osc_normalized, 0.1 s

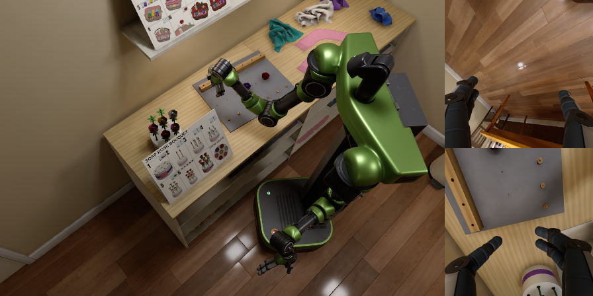R 481 -467 1005, -1 2 -100, -37 93 2, 53, tips 0 -36 145, 12 34 146, -12 35 147. L 281 427 804, 33 34 -88, -94 6 -33, 126, tips 0 75 145, 12 -74 147, -12 -74 147. Base. Camera 546 596 2367, -4 -46 -88, -100 8 1

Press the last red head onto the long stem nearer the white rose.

[-0.123, -0.082, -0.037, -0.002, 0.000, -0.055, 0.16, 0.000, 0.000, 0.000, 0.000, 0.000, 0.000, 0.000, 0.000, 0.000, 0.000, 0.000, 0.000, 0.000, 0.000, 0.000, -1.00, 0.000, 0.000, 0.000, 0.000, 0.000, 0.000, 0.000, 0.000, 0.000, 0.000, 0.000, 0.000]
